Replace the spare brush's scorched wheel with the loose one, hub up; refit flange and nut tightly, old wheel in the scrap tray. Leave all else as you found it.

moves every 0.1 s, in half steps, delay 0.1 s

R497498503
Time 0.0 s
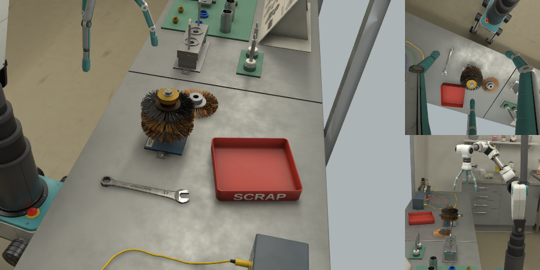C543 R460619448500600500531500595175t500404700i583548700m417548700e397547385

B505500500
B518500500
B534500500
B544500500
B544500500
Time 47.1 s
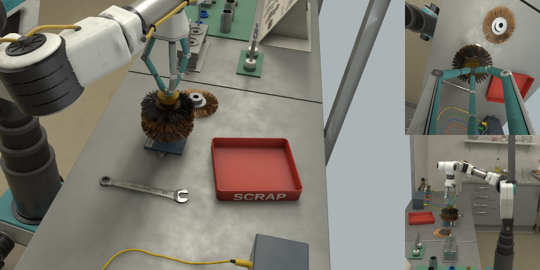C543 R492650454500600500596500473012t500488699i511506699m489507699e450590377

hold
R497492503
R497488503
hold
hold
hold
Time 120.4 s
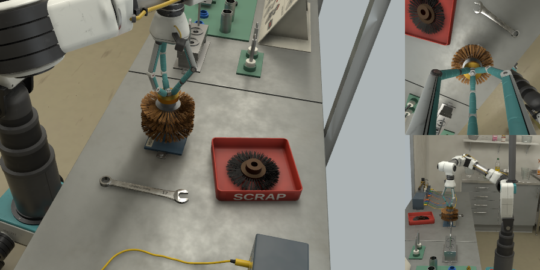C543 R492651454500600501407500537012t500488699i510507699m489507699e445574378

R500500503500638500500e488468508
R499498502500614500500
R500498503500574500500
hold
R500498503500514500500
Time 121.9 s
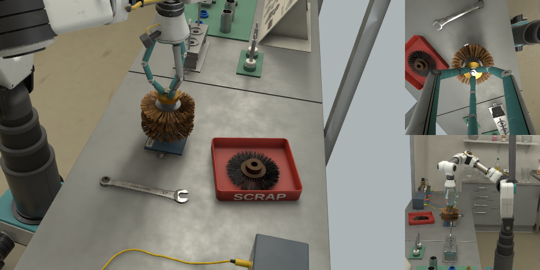C543 R492651454500600501453499589018t500485699i513508700m488508700e443569380

Rt500490501i509504500m491504500
hold
Rt500496500i504502500
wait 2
R497494503
R497474500498496499500
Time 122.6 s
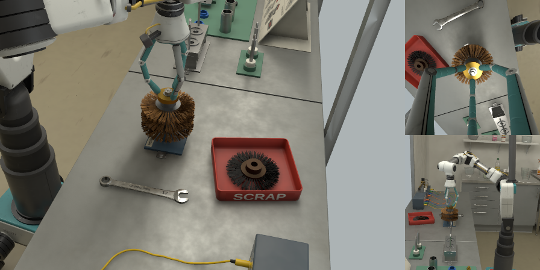C543 R492651454500600501453500589038t500475699i522513700m478513700e443569380

R495452493498486499500
R491446470497456497500
R483458442495422496500
R478484420494396495500
R477506408494382495500e447540420
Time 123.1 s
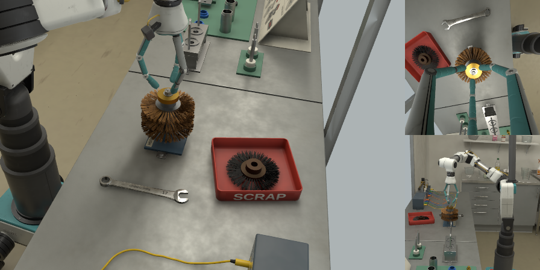C543 R491644450501600500437501578038t500475699i522513700m478513700e439568377

R478528410495378493500e442550416
R479546415496376492500
R479558421498376490500
R480564424498376490500
R481568425499376492500
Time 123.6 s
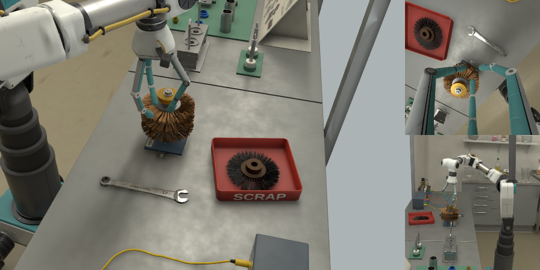C543 R487651430508600501400508497038t500475699i522513700m478513700e426581357

R481570425502376491500e424576432
R483572426504376493500
R483572426504376493500
R485572430505376494500
R486570432507382495500
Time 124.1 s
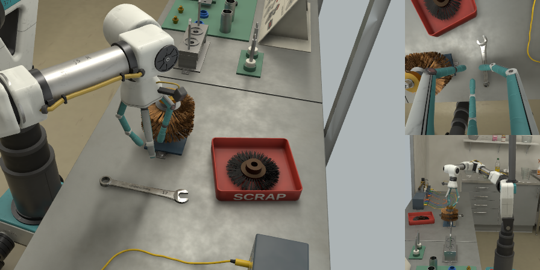C543 R484665417509599510431513429038t500475699i522513700m478513700e415593348

R489568450505412497500
R493562471504444498500e479536488
R496542489
R498522499
hold
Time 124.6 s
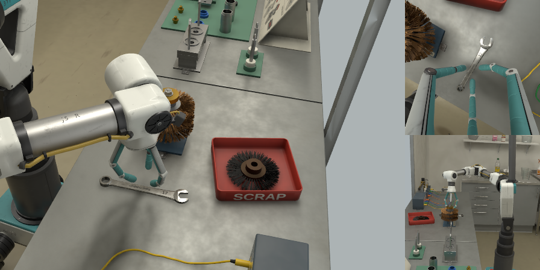C543 R482678407503598517481517403038t500475699i522513700m478513700e408603343

hold
hold
hold
R496522502
R496544502
R494554501
